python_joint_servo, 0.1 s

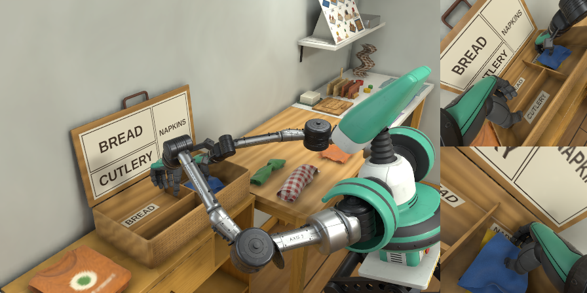R joints 108 -5 -97 46 59 -61 62, 733 85 847, 11 0 -99, 99 0 11, 37, tips 15 21 124, 21 73 125, 4 73 125, -12 73 122, -28 75 109. L joints 93 61 -44 85 83 -86 -6, 610 353 1002, 0 0 -100, -91 42 0, 34, tips 15 -22 124, 21 -71 125, 4 -71 125, -12 -72 121, -27 -74 109. Torso joints 134. Base. Camera -155 1133 1712, 53 -71 -46, -80 -60 0
right.servo_j([1.888, -0.090, -1.685, 0.801, 1.029, -1.072, 1.076])
right.gripper.move(0.037)
right.move_thumb(0.015, 0.021, 0.124)
right.move_index(0.021, 0.073, 0.125)
right.move_middle(0.004, 0.073, 0.125)
right.move_ring(-0.012, 0.073, 0.122)
right.move_little(-0.028, 0.075, 0.109)
left.servo_j([1.621, 1.067, -0.771, 1.478, 1.451, -1.509, -0.103])
left.gripper.move(0.034)
left.move_thumb(0.015, -0.022, 0.124)
left.move_index(0.021, -0.071, 0.125)
left.move_middle(0.004, -0.071, 0.125)
left.move_ring(-0.012, -0.072, 0.121)
left.move_little(-0.027, -0.074, 0.109)
torso.move(0.134)
base.move(0.000, 0.000, 0.000)

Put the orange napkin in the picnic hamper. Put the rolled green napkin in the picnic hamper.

right.servo_j([1.889, -0.094, -1.683, 0.793, 1.031, -1.072, 1.070])
right.move_index(0.021, 0.072, 0.125)
right.move_middle(0.003, 0.073, 0.125)
left.move_little(-0.028, -0.074, 0.109)
